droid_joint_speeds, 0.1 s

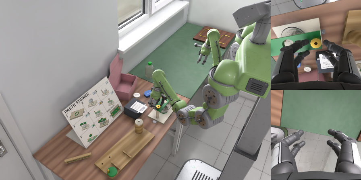R joints 45 -12 51 95 62 -150 89, 386 -501 269, 24 -24 -94, 27 -91 30, 66, tips 19 -41 147, 18 41 147, -18 41 147, -18 -41 146. L joints -27 7 29 74 125 142 49, 480 -3 128, -1 0 -100, 21 98 0, 38, tips 18 27 147, 18 -27 146, -18 -26 147, -18 27 146. Torso joints 789. Base. Camera -28 1017 1275, 41 -62 -67, -83 -56 0

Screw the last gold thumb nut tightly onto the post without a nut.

[0.00, 0.00, 0.00, 0.00, 0.00, 0.00, 0.00, 0.48, 0.000, 0.000, 0.000, 0.000, 0.000, 0.000, 0.000, 0.000, 0.000, 0.000, 0.000, 0.000, 0.07, 0.03, -0.25, 0.32, -0.15, 0.20, 2.03, 0.69, 0.000, 0.000, 0.000, 0.000, 0.000, 0.000, 0.000, 0.000, 0.000, 0.000, 0.000, 0.000, 0.000, 0.000, 0.000, 0.00]
